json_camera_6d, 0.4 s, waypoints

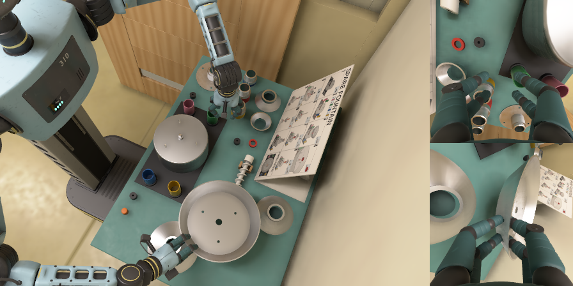R -76 301 986, 62 -21 76, 48 -66 -57, 0, tips 19 -4 129, 19 7 131, -19 7 131, -19 -5 130. L 37 -113 1185, -1 41 91, -99 -11 4, 38, tips 19 27 131, 19 -27 131, -19 -27 131, -19 27 131. Base. Camera 1143, 1 -41 -91
{"right": {"position": [-0.076, 0.301, 0.986], "rotation": [-0.620, -0.719, 0.313, 0.479, -0.664, -0.575], "gripper": 0.000, "thumb": [0.019, -0.004, 0.129], "index": [0.019, 0.007, 0.131], "middle": [-0.019, 0.007, 0.131], "ring": [-0.019, -0.005, 0.130]}, "left": {"position": [0.037, -0.113, 1.185], "rotation": [-0.120, 0.903, -0.412, -0.993, -0.113, 0.043], "gripper": 0.038, "thumb": [0.019, 0.027, 0.131], "index": [0.019, -0.027, 0.131], "middle": [-0.019, -0.027, 0.131], "ring": [-0.019, 0.027, 0.131]}, "base": [0.000, 0.000, 0.000]}

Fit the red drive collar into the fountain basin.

{"right": {"position": [-0.083, 0.209, 0.983], "rotation": [-0.927, -0.349, 0.136, 0.233, -0.822, -0.520], "gripper": 0.000, "thumb": [0.018, 0.026, 0.106], "index": [0.019, -0.039, 0.077], "middle": [-0.019, -0.039, 0.078], "ring": [-0.019, 0.040, 0.084]}, "left": {"position": [0.069, -0.087, 1.172], "rotation": [0.376, 0.843, -0.385, -0.926, 0.340, -0.161], "gripper": 0.040, "thumb": [0.019, 0.028, 0.131], "index": [0.019, -0.029, 0.131], "middle": [-0.019, -0.028, 0.131], "ring": [-0.019, 0.028, 0.131]}, "base": [0.000, 0.000, 0.000]}
